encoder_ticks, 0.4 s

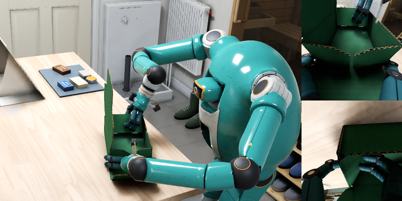R joints 71 40 -60 123 48 -102 1, 432 -71 41, 44 -2 -90, 7 100 1, 35, tips 0 -24 130, 12 33 131, -12 23 130. L joints 50 61 -49 88 133 -61 4, 458 137 18, -7 -88 -47, -100 9 -2, 126, tips 0 82 141, 12 -83 139, -12 -81 142. Torso joints 478. Base. Camera 761 1395 900, -25 -86 -44, -97 24 7
2853,2500,1362,3448,2596,882,2061,35,0,-24,130,12,33,131,-12,23,130,2616,2737,1485,3044,3566,1359,2098,126,0,82,141,12,-83,139,-12,-81,142,478,0,0,2048

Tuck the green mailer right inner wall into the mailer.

2871,2506,1297,3462,2550,892,2107,34,0,-22,130,12,33,132,-12,25,130,2615,2737,1486,3044,3566,1360,2095,126,0,62,148,12,-81,140,-12,-49,151,478,0,0,2048
